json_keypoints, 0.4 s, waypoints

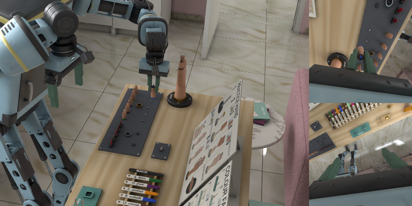R 401 -321 430, 0 0 -100, 0 -100 0, 110. L 425 231 132, -1 0 -100, -98 -20 1, 16. Base. Camera 1004 -1190 1100, -31 77 -56, 92 39 3
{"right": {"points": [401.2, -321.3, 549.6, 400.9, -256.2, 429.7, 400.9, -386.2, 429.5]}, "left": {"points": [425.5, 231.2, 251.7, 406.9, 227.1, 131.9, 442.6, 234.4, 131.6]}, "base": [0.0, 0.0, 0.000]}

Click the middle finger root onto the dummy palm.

{"right": {"points": [401.2, -321.5, 549.5, 400.9, -256.4, 429.6, 400.9, -386.4, 429.4]}, "left": {"points": [460.1, 334.8, 374.8, 449.3, 332.6, 254.9, 469.3, 336.7, 254.7]}, "base": [-0.2, 0.2, 0.000]}
